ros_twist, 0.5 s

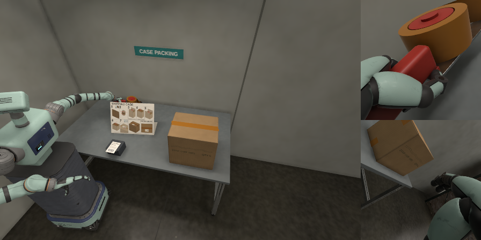R 467 -270 284, 42 0 -91, 78 50 37, 81, tips 13 -31 89, 18 110 89, 3 110 91. L 317 798 87, 25 -4 -97, -36 -93 -6, 0, tips 46 -44 86, 17 -36 73, 5 -29 67. Base. Camera 1046 -706 1157, -5 77 -64, 100 6 0

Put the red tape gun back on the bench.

right_twist: {linear: {x: 0.000, y: -0.001, z: 0.000}, angular: {x: 0.00, y: 0.00, z: 0.00}}
right_gripper: {position: 0.081}
right_thumb: {thumb_x: 0.000, thumb_y: 0.000, thumb_z: 0.000}
right_index: {index_x: 0.000, index_y: 0.000, index_z: 0.000}
right_middle: {middle_x: 0.000, middle_y: 0.000, middle_z: 0.000}
left_twist: {linear: {x: 0.001, y: 0.007, z: -0.121}, angular: {x: 0.00, y: 0.00, z: 0.00}}
left_gripper: {position: 0.000}
left_thumb: {thumb_x: 0.000, thumb_y: 0.000, thumb_z: 0.000}
left_index: {index_x: 0.000, index_y: 0.000, index_z: 0.000}
left_middle: {middle_x: 0.000, middle_y: 0.000, middle_z: 0.000}
cmd_vel: {linear: {x: 0.000, y: 0.000}, angular: {z: 0.000}}
